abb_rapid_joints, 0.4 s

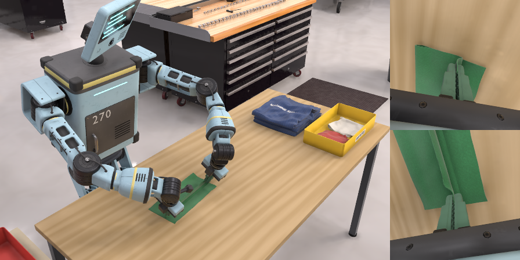R joints 78 11 -86 53 -82 84 -49, 480 -56 33, -37 24 -90, 92 1 -38, 2. L joints 93 23 -117 64 -67 80 126, 460 208 31, -43 1 -90, 90 1 -43, 2. Torso joints 505. Base. Camera 1406 -871 1138, -59 63 -51, 74 68 -2
T_ROB_R: MoveAbsJ [78.1,11.3,-86.2,53.2,-82.0,83.9,-49.2], vmax, fine, tool0;
T_ROB_R: g_MoveTo 1.9;
T_ROB_L: MoveAbsJ [92.9,23.4,-117.0,64.4,-66.9,80.2,125.5], vmax, fine, tool0;
T_ROB_L: g_MoveTo 2.0;
Set_torso [504.6];
Set_base [0.0,0.0,0.0];

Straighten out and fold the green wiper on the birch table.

T_ROB_R: MoveAbsJ [78.2,11.3,-86.3,52.8,-82.1,84.2,-49.4], vmax, fine, tool0;
T_ROB_R: g_MoveTo 17.9;
T_ROB_L: MoveAbsJ [93.0,23.4,-117.2,64.4,-67.2,80.2,125.8], vmax, fine, tool0;
T_ROB_L: g_MoveTo 18.0;
Set_base [-0.1,0.2,0.0];
